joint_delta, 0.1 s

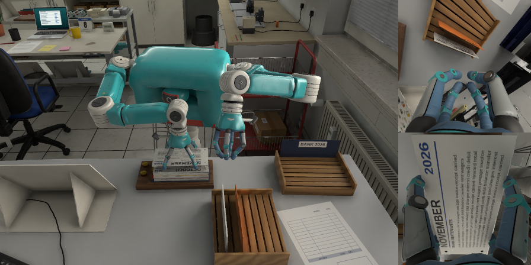R joints 90 11 -66 89 -97 98 128, 374 70 840, 0 -1 -100, -83 56 0, 126, tips 0 -82 117, 81 0 118, 0 81 118, -84 0 116. L joints 92 69 -57 104 -97 90 142, 546 265 1021, 46 -1 -89, 7 100 2, 17, tips 0 16 123, 16 0 123, 0 -15 123, -15 0 123. Torso joints 321. Base. Camera 1230 325 1583, -80 -17 -57, -19 98 -2

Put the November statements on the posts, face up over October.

R501500501500500500499500t500509505i486497505m500489505r513498506 L518448482414507550617499t500500500i499500500m500499499r500500500 B500500500
